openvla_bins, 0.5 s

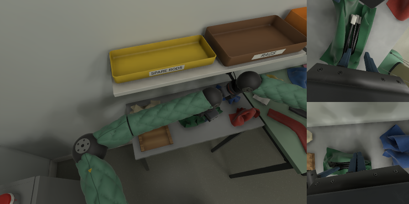R 332 -34 793, -32 24 92, 86 -33 39, 2. L 267 75 765, 17 44 88, 49 74 -46, 40. Base. Camera 748, -3 -52 -85

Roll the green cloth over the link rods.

128 128 128 128 128 128 0 129 134 140 128 128 128 79 128 128 128
